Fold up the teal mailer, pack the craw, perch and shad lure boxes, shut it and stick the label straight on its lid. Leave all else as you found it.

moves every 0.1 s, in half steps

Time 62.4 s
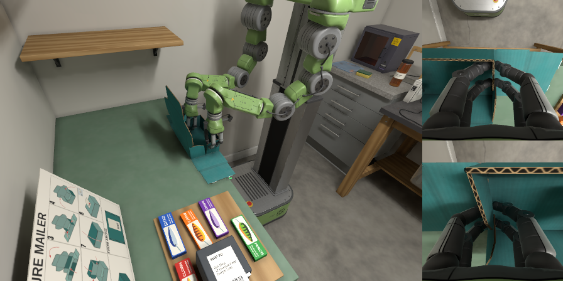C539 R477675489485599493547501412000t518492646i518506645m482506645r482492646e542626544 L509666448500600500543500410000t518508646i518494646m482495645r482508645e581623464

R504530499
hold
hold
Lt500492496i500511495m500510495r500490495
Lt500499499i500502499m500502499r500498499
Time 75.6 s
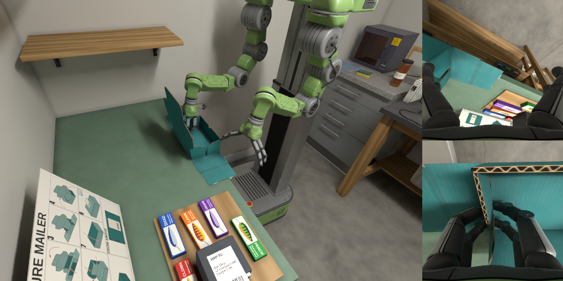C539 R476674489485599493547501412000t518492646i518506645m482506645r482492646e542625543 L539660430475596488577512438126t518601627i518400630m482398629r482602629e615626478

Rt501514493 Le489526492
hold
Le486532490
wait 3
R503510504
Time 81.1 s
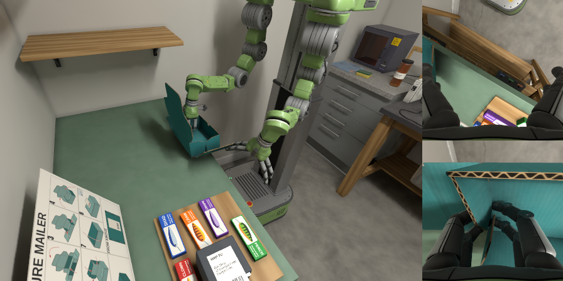C539 R477675486485599494547502412000t518492646i518505644m482506645r482492646e541625542 L544663415476596514573528438126t518601627i518397628m482397628r482602629e600626466

L481474507489508493500
L483480506489508493500
L488488504
Lm500498498
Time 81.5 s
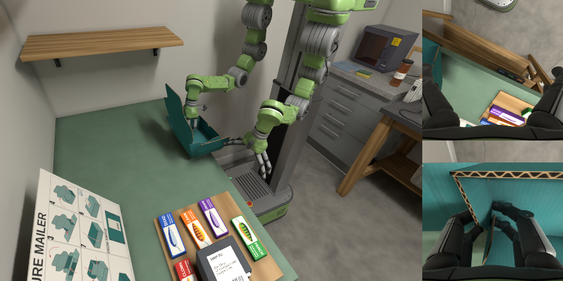C539 R477675486485599494547502412000t518492646i518505644m482506645r482492646e541625542 L542659416480598509571521433126t518601627i518397628m482396628r482602629e599625466

L496500499500500500500
hold
Lm500498498
hold
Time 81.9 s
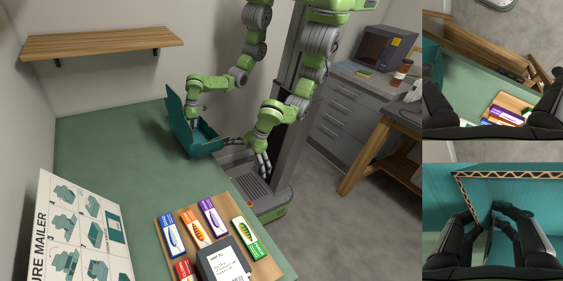C539 R477675486485599494547502412000t518492645i518505644m482506645r482492646e541625542 L542659416480598509571521433126t518601627i518397628m482397628r482602629e599625466

Lm500499498
hold
L494502499500502500500
L486500504496510499500m500495496
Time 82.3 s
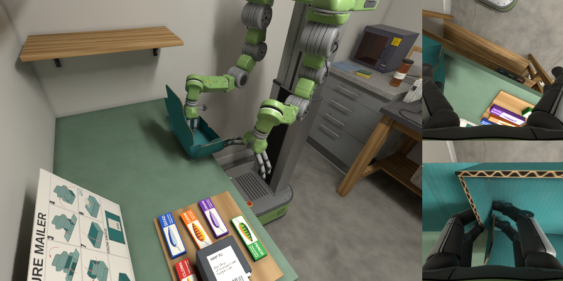C539 R477675486485599494547502412000t518492645i518505644m482506645r482492646e541625542 L542659417480598509571520432126t518601627i518397628m482401631r482602629e599625466

L475498512489518495500t500497502i500504502m500500499r500497502
L462492514485530496500t500498502i500503502m500503502
L453488511485540496500t500495504i500507505m500508506r500493505
L450484503487544494500t500491506i500512508m500514508r500487509
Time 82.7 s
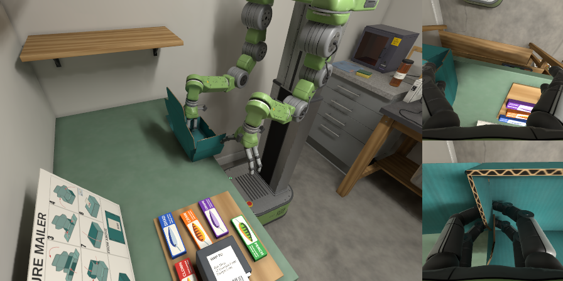C539 R477675486484599494547502412000t518492645i518505644m482506645r482492646e541625542 L534657419485599502552510415126t518596631i518403633m482407635r482596633e597625464

L449484499489546493500t500491506i500512508m500513507r500487508
L451482497489546495500t500489507i500516509m500516507r500484509
L451484497492542497500t500490506i500513505m500511504r500487505
L458486500493530497500t500490506i500515505m500512505r500486505
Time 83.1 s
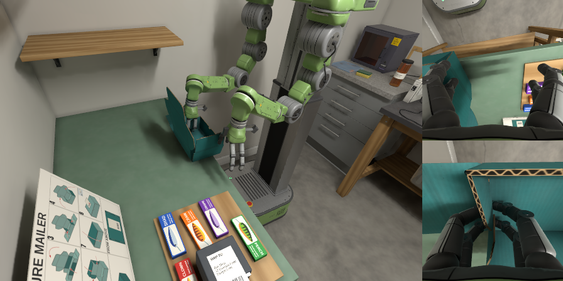C539 R477675486485599494547502412000t518492645i518505644m482506645r482492646e541625542 L524653418488599499522502403126t518583639i518422642m482427644r482578643e588623459

L464490503494516499500t500490506i500511504m500509504r500489504
L468494505t500483509i500519508m500518507r500481508
L472496504496498501500t500487507i500513506m500513505r500486506
L475496506496494501500t500487506i500516506m500515504r500484506
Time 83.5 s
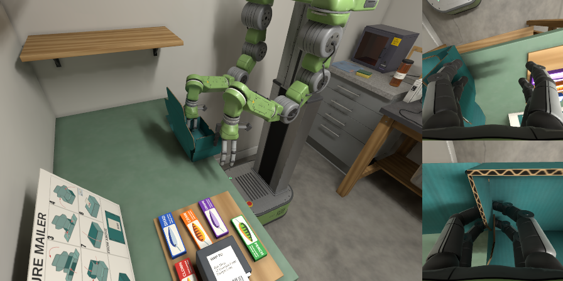C539 R477675486485599494547502412000t518492645i518505644m482506645r482492646e541625542 L518651420489599496519498402111t518566649i518439650m482444651r482560650e584622458

L475498506498492502500i500508503m500506501r500492503
L477498507499488504500t500491501i500511502m500509500r500489501
L479498509499486504500t500496500i500504500m500502499r500496500
L481500511499484504500t500494499i500508499m500507498r500492499
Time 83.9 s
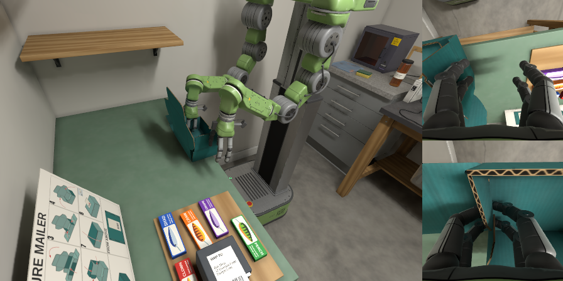C539 R477675486485599494547502412000t518492645i518505644m482506645r482492646e541625542 L514650422486599493528497404091t518557651i518449652m482453651r482550652e582623458

L486502512499480506500t500496498i500504498m500503498r500497498
L486500516499480508500t500492498i500509498m500508498r500491498
L488500516501480508500t500493498i500506497m500505497r500494497
L488500518501482508500t500488497i500512496m500511496r500488496
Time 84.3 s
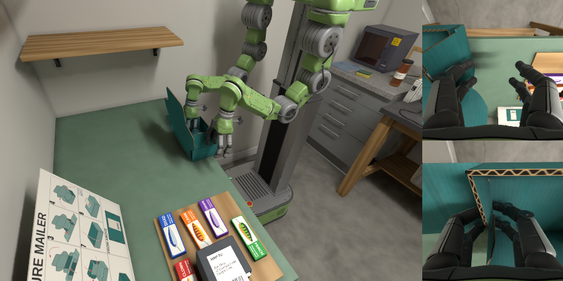C539 R477675486485599494547502412000t518492645i518505644m482506645r482492646e541625542 L511650425482598491542499409071t518547648i518460649m482462648r482540649e584624460

L488500518501486506500t500487497i500511496m500511496r500488496
L486498518503488506500t500483497i500516496m500517496r500483496
L486498518503490506500t500497500i500497500m500495501r500503500
L492500511i500491501
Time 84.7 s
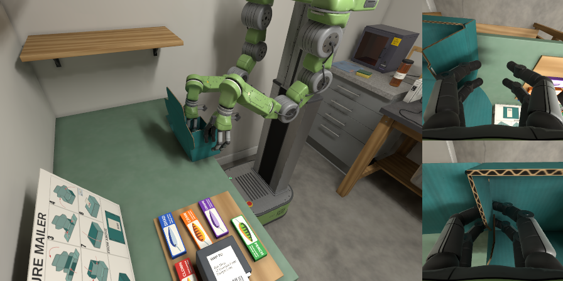C539 R477675486485599494547502412000t518492645i518505644m482506645r482492646e541625542 L509649429478597490550502413048t518534646i518469646m482470646r482530646e585624462

Li500488501
L496502499i500492500
Li500494500
hold
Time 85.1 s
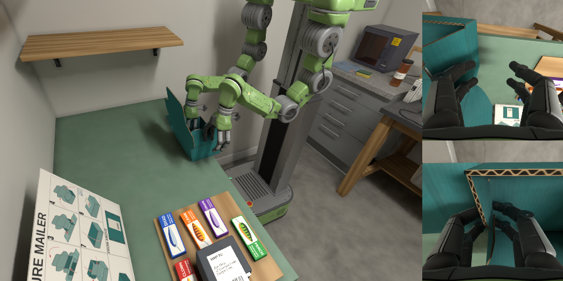C539 R477675486485599494547502412000t518492645i518505644m482506645r482492646e541625542 L509649429478597490550502413059t518537646i518462646m482463647r482536647e585624462

Le517470508
hold
hold
L493504505505496507500t500498500i500501500m500502500r500498500
L490504512510492513500i500503500m500503500r500497500
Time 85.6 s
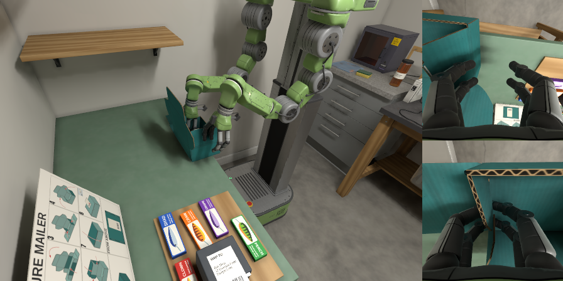C539 R477675486485599494547502412000t518492645i518505644m482506645r482492646e541625542 L509649431475596492551506414057t518536646i518463646m482464647r482536647e586624462

L486506518515488520500t500493499i500510499m500510498r500490498
L483512525520484525500t500490498i500513498m500515497r500486497
L482518529520484527500t500486497i500517496m500520495r500481495
L482522529518484526500i500510498m500513498r500487498
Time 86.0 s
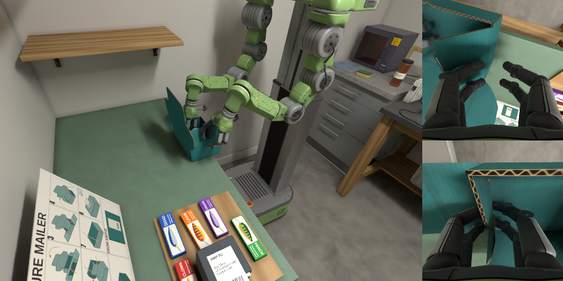C539 R477675486485599494547502412000t518492645i518505644m482506645r482492646e541625542 L505651437457590501557528423025t518523644i518482643m482482643r482519643e593628465

L485522524513486520500t500489498i500510498m500513497r500487497
L488520518510490515500t500505503i500488505m500490504r500510504
L493516509505494507500i500482506
Li500478507
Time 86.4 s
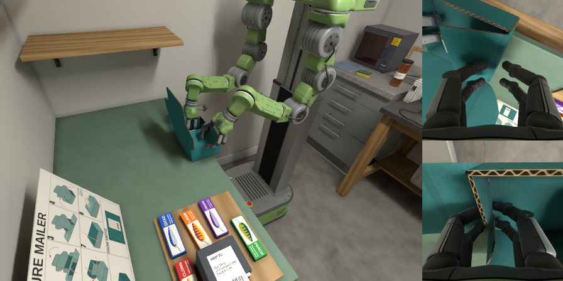C539 R477675486484599494547502412000t518492645i518505644m482506645r482492646e541625542 L504653440449586503559538429028t518525646i518481645m482477646r482524646e599630468

L494506499500500500500t500503501i500479505
L496506499i500484503
hold
Li500495501
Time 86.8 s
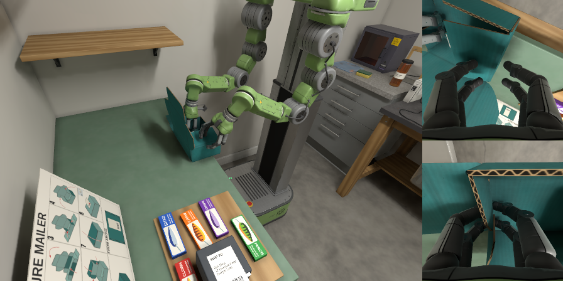C539 R477675486485599494547502412000t518492645i518505644m482506645r482492646e541625542 L504654440449586504558538428045t518526647i518465648m482474647r482526647e599630468

R507536503499500496500t500515494i500482491m500481490r500521489 Li500498500
R504530501503500490500t500523488i500472483m500471481r500532480 Li500501500
R502522502507500481500t501526485i500467478m500466477r500536475 Li500502499
R500514500509500479500 L492512503492506497500i500504499
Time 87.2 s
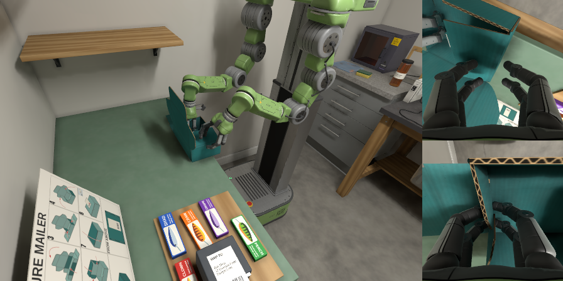C539 R477675486493600498547501412000t517493645i518505644m482505645r482493645e538624539 L503654440449586503558537428045t518526647i518466648m482474647r482526647e599630468

R500506500509502480500m500466477 L487522508483512492500i500502499r500499500
R500502502506502487500 L488526512474516486500i500506499
L488528512469516480500i500506499
L489526510470514474500
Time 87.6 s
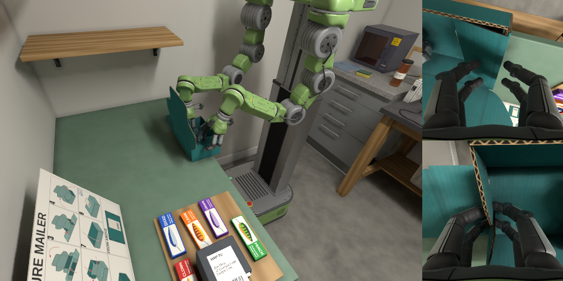C539 R477675486500600501547501412000t518493645i518505644m482505645r482493645e534621536 L501660441460591491552515416040t518526647i518470646m482474647r482526646e596630467

R502506502 L493522507474512473500t500498500i500502500m500503500r500498500
L495520505478508475500t500493498i500507499m500509498r500491498
L496520501485506478500i500508499m500509498
L498520498489504481500t500501500i500504500m500499500r500501500
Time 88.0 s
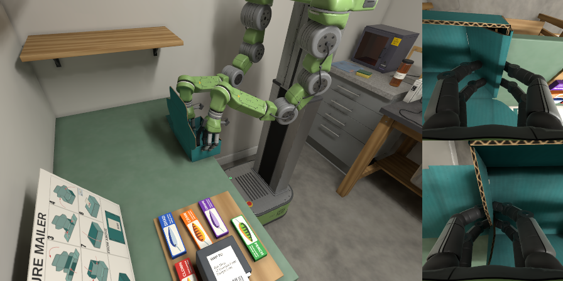C539 R477675486499600501547501412000t518493645i518505644m482505645r482493645e534621536 L500664442476595480548494412030t518521645i518475646m482481645r482520645e588629466

L498522500492502483500t500503501i500499501m500498501r500502501
L498522500492502483500i500502501m500495501r500504501
L498520500494502483500t500500501i500500501m500500501r500500501
L500512500t500496500m500504500r500496500
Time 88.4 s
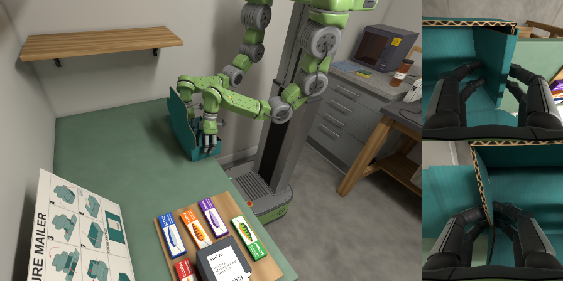C539 R477675486499600501547501412000t518493645i518505644m482505645r482493645e534621536 L499668442487596476546484412034t518524647i518474647m482478647r482523647e581628466

L500504500497500496500t500495500i500499500
L502502500t500495500m500501500r500495500
Lt500495500m500499500r500501500
Lt500493497i500513496m500512496r500489496
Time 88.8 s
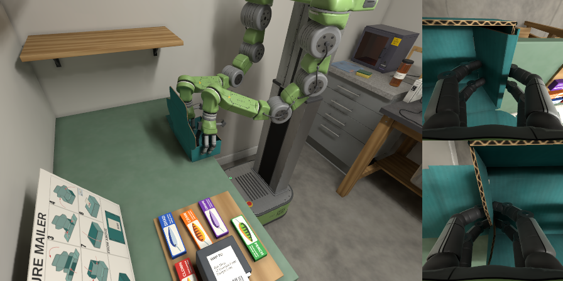C539 R477675486499600501547501412000t518493645i518505644m482505645r482493645e534621536 L499668442488596475545483413030t518518647i518473647m482478647r482520647e581628466

Lt500483493i500529490m500528488r500474489
Lt500475486i500539481m500539478r500463479
Lt500475487i500532484m500534481r500463479
Rt500527484r500535477 L500496502507500505500t500478488i500526487m500529483
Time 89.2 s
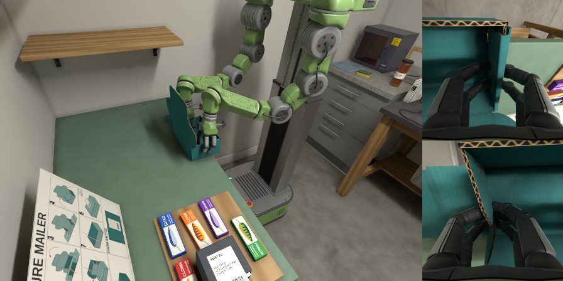C539 R476675486499600501547502412000t518493646i518505644m482505645r482493645e534621536 L500669441488596475546483413003t518510643i518491641m482492642r482512643e581628466

L500492500513500508500t500480490i500520491m500526486r500468482
L502490498520500509500
L501490496522500513500m500528484
L501492496522500513500
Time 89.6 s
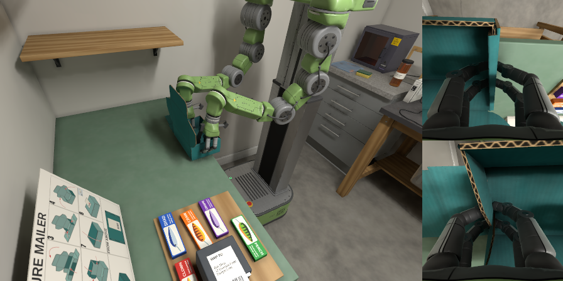C539 R476675486499600501547501411000t517493646i518505644m482505645r482493645e534621537 L500667441481598489546499411003t518509643i518489643m482490644r482509643e584628465

L503494495520500509500i500522488m500531481r500471483
R504506499501498496500 L503494493515500508500
L503496493513500508500
R504506501 L504496497509498505500i500523487m500533479r500473484
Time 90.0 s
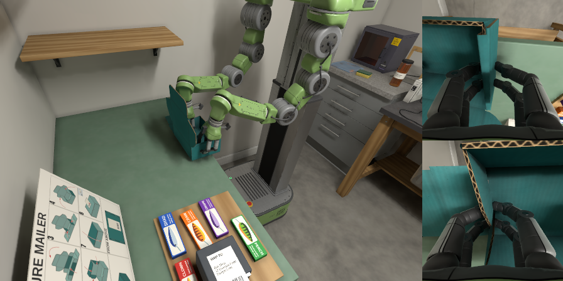C539 R476675486500600501547501412000t517493646i518505644m482505645r482493645e534621536 L500667440475597501545512412003t518508643i518489644m482489645r482507643e586628464

hold
L500498500
hold
Lt500484491i500522488m500531481r500476486
L502502502487498494500t500488495i500515493m500525486r500482491
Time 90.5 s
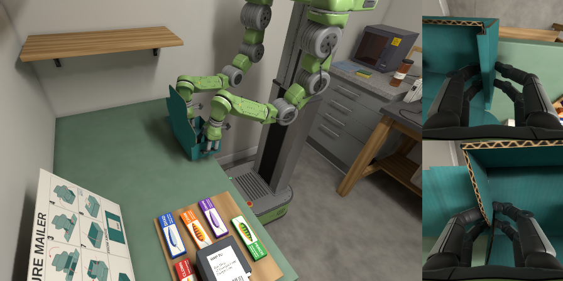C539 R476675486500600501547501412000t517493646i518505644m482505645r482493645e534621536 L500667440476597499546511412003t518508643i518489644m482489645r482507643e586628463

L503508504472496486500t500492496i500510495m500519490r500487494
L501508504476498487500t500497499i500505498m500508497r500494498
L500506502489498495500t500500499i500501500m500499500r500499499
Lt500500499i500499500r500499499
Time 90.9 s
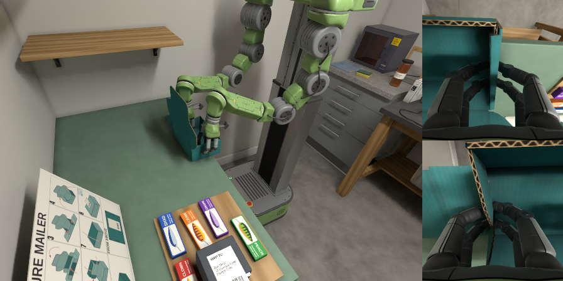C539 R477675486500600501547501412000t517493646i518505644m482505645r482493645e534621536 L501668440482597485547495412007t518510644i518488644m482488645r482510644e584628465

Ri500466477m500467477 Lt500501499i500498500m500498500r500499499
L502496502497502507500t500501500i500498500m500498500r500500499
L505488503490502516500t500503500i500497500m500497500r500502499
L507480505485502524500i500497500m500497500r500502499
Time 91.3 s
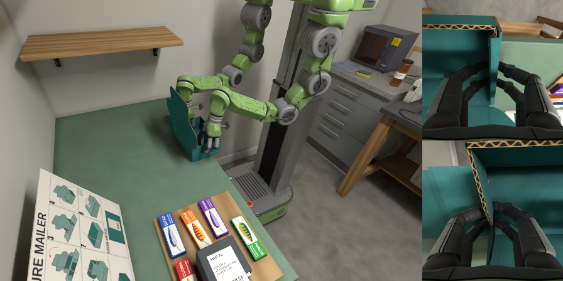C539 R477675486500600501547501412000t517493646i518505644m482505645r482493645e534621536 L501667440475595481547495412012t518513643i518485644m482485645r482512643e588629466

L509474505480502533500t500505503i500496502m500499501r500507503
L509476505475504538500t500502503i500500502m500501501r500507503
L509480507471508538500i500501502
L507484509469512537500i500503501
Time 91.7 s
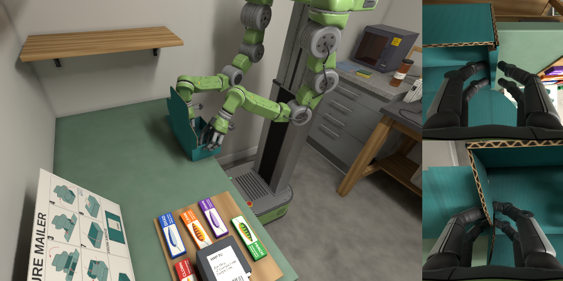C539 R477675486500600501547501412000t517493646i518505645m482505645r482493645e534621536 L502661441449579466545491411016t518515646i518483646m482485646r482519646e605632469

L507488507471512534500t500498499i500504499m500504499r500495499
L505492507476510528500t501500500i500501500m500500501r500500501
L505494505481508521500t500498500i500502500m500501500r500497500
L505498503490506512500t500497501i500504501m500504501r500497501
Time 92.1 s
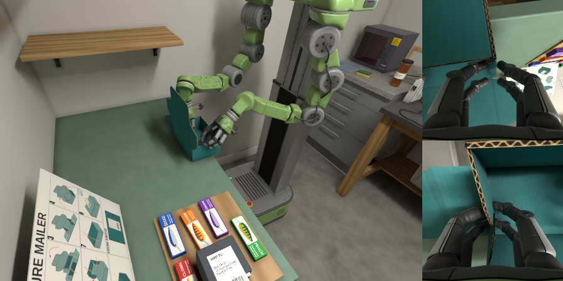C539 R477675486500600501547501412000t517493646i518505645m482505645r482493645e534621536 L502659441434562459541483410012t518514646i518486646m482486646r482517646e619632469

L502500502497502505500t500496500r500495500
Lt500496500i500505500m500505500r500495500
L500500502t501500500i500501500m500506500r500495500
Li500500499m500506500r500495500
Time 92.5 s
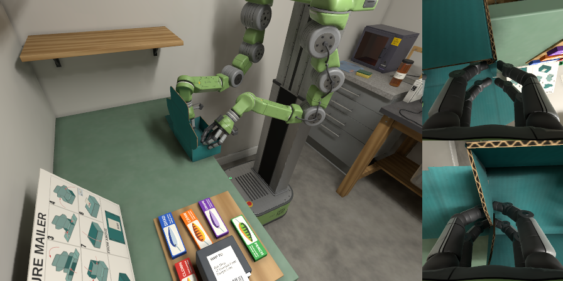C539 R477675486500600501547501412000t517493646i518505645m482505645r482493645e534621536 L502659442433562458540483410008t519512647i518488647m482493647r482511647e620632469

Lr500495500
Lt499499500r500495500
L502500500t499498499i500503499m500503498r500498499
Lt500495498i500508497m500508496r500493496
Lt500492496i500513495m500513493r500489494
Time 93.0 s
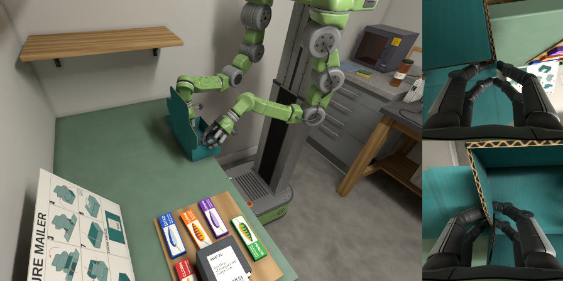C539 R477675486500600501547501412000t517493646i518505645m482505645r482493645e534621536 L502659442433562458540483410007t519511646i518489646m482495646r482508646e620632469

Rt502527483i500466476r500534478 Lt500491496i500514494m500514493r500487494
hold
Lt500492497
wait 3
L504504499497498505500
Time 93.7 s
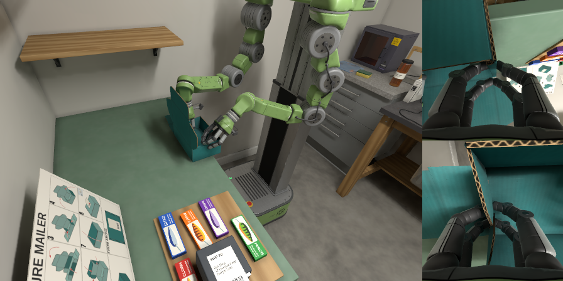C539 R477675486500600501547501412000t518493646i518505644m482505645r482493645e534621536 L502659441433561458541483410005t519510646i518489646m482496646r482507646e620632469

L506510499495496509500
L506514499496494503500
L504518497499494494500
L502520498502496488500
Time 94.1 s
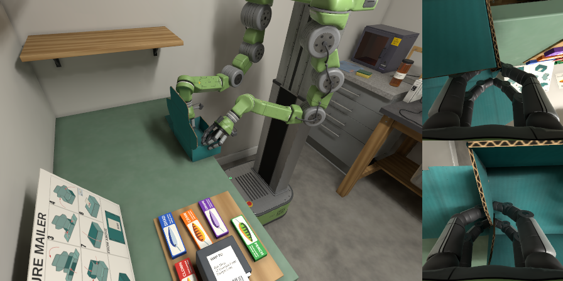C539 R477675486500600501547501412000t518493646i518505644m482505645r482493645e534621536 L502661441434560455544482412005t518510646i518489646m482496646r482507646e621632468

L502520498502498486500
L501524496502496486500
L501528496502496486500
L503530495
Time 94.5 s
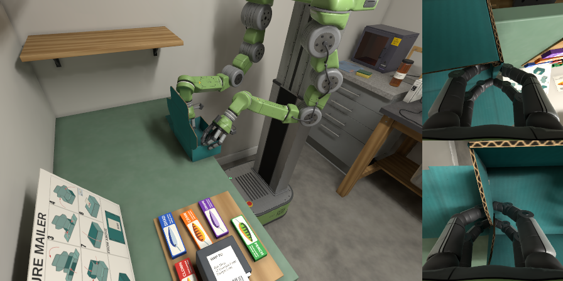C539 R477675486500600501547501412000t518493646i518505645m482505645r482493645e534621536 L502661441439564453546480413005t518510646i518489646m482497646r482508645e616632468

L503530495503500492500
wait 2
L503532495
L503534495503502492500
L502536498503502490500
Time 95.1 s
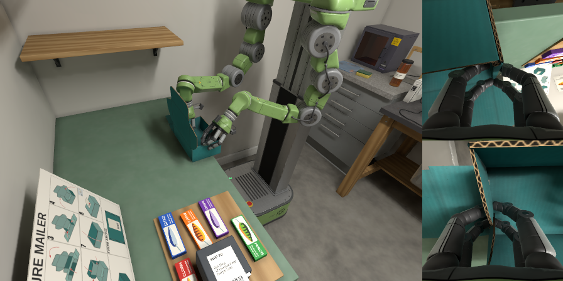C539 R477675486500600501547501412000t518493646i518505645m482505645r482493645e534621536 L502661441439564454545480413005t518510646i518489646m482497646r482508645e616632468

L502538498505502489500
hold
hold
hold
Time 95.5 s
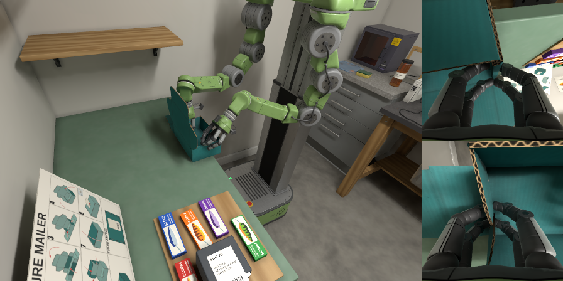C539 R477675486500600501547501412000t518493646i518505645m482505645r482493645e534621536 L502661441439565454544480413005t519510646i518490646m482497646r482508644e615632468

L505528495501504496500
L508520497500506500500
L508510497501504504500
L510504497501504504500
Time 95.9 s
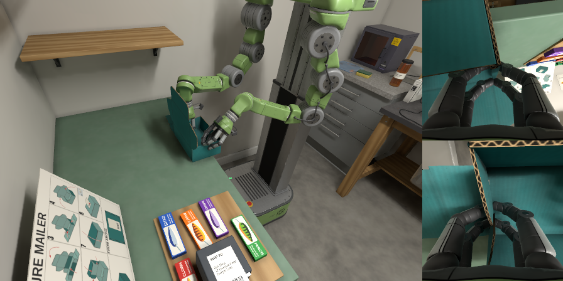C539 R477675486500600501547501412000t518493646i518505644m482505645r482493645e534621536 L502660441435562456543481411005t518510646i518489646m482497646r482508646e619632468

R505506503502502498500 L508502497500506502500
R507506505502504498500
R509506507502504498500 L504502497500504498500
R509506507499504496500t501521488i500473483m500474485r500526486 L502502498500504498500t500495498i500510496m500510496r500491496
